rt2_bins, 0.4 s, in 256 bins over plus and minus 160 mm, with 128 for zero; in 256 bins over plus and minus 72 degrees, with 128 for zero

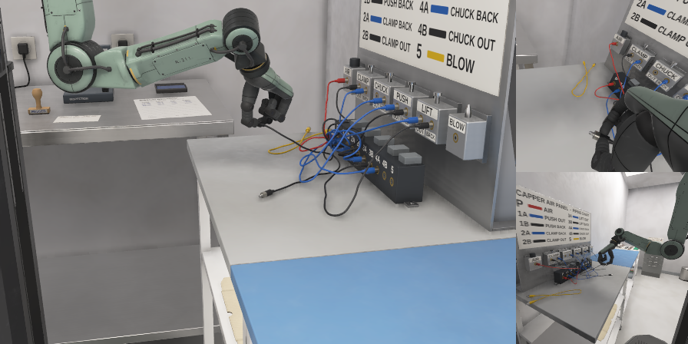R 462 22 124, -17 16 -97, 83 55 -5, 0, tips 22 43 128, 25 67 130, 8 54 76, -14 52 67. Base. Camera 219 -1326 477, 17 93 -32, 98 -18 -1

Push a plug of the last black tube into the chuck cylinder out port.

0 147 142 141 127 133 79 255 128 128 128 128 128 128 128 128 128 128 128 128 128 128 128
